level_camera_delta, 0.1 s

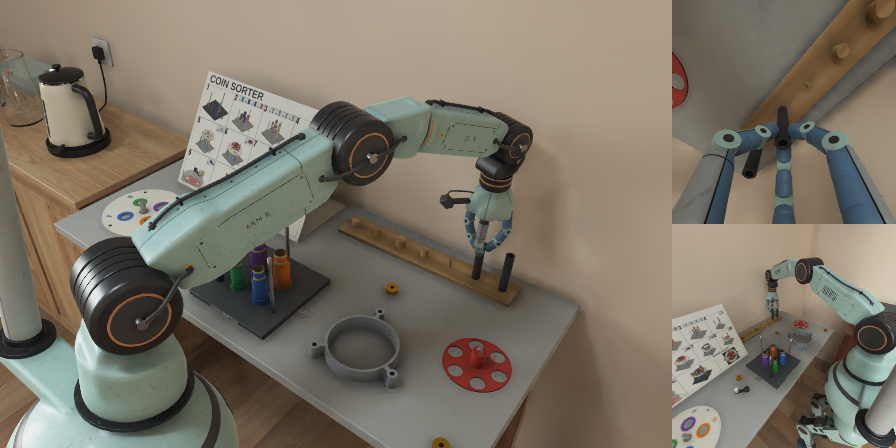R 310 751 947, 0 100 0, 42 0 91, 13, tips 0 -15 146, 12 7 147, -12 7 146. Base. Camera 847, 1 59 80, 100 -1 0

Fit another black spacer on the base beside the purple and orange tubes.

R500481500500500500487t500515493i481489487m518490488 B500500500
